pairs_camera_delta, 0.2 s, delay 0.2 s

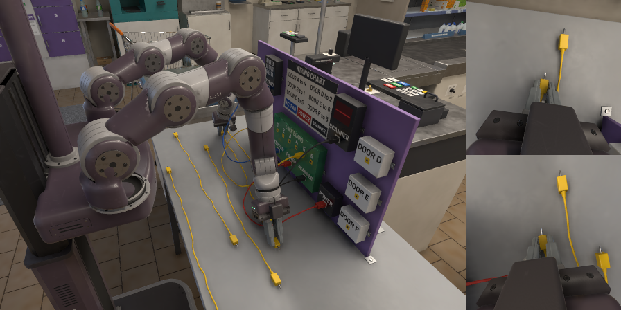R 120 240 856, 16 97 17, -93 20 -30, 16. L -50 -109 1390, -11 54 84, 96 -15 22, 16. Base. Camera 1537, 0 -84 -55

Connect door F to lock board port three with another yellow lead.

R: position x=-2 y=-18 z=-6 rotation rx=+0.4 ry=-0.8 rz=-0.6 grip=-16 | L: position x=+1 y=-15 z=-17 rotation rx=-0.1 ry=+1.3 rz=+1.0 grip=-16 | base forward=+0 left=+0 turn_left=+0.0
